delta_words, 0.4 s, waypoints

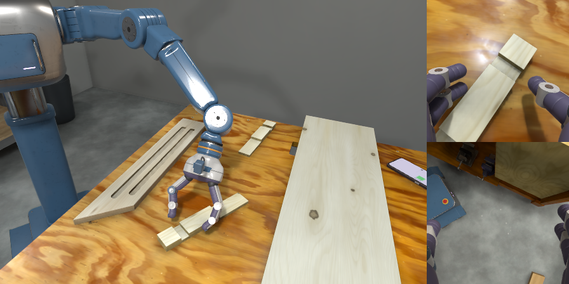R -700 322 295, 40 92 -1, 10 -6 -99, 126, tips 0 -75 146, 12 74 147, -12 74 147. L -36 497 460, -25 76 -60, -95 -7 32, 68, tips 0 43 146, 12 -42 147, -12 -43 147. Camera 532, 2 53 85, 100 -4 0

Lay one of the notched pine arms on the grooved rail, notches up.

R right 0 tipaway 0t500500500i500500500m500500500 L left 19 down 9 away 48 tipaway 9 cw 23 tipright 9 close 1t500500500i500500500m500501500
